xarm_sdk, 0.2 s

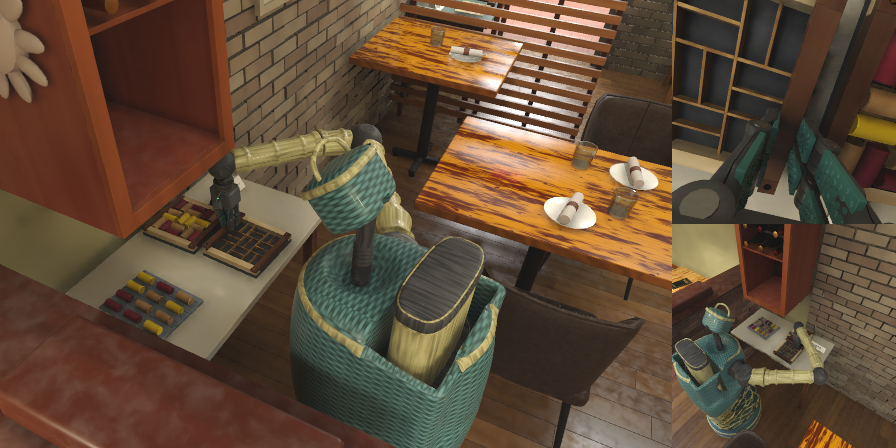R 667 -222 52, 0 -5 -100, 99 10 0, 19. Base. Camera -338 755 1202, 40 -66 -64, -83 -55 5
arm.set_servo_cartesian([667.2, -222.1, 51.9, -179.8, 2.8, 95.8])
arm.set_gripper_position(146)
base.move(0.0, 0.0, 0.0)

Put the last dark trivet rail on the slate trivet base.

arm.set_servo_cartesian([668.0, -223.6, 51.2, -180.0, 1.5, 95.8])
arm.set_gripper_position(78)
base.move(0.0, 0.0, 0.1)
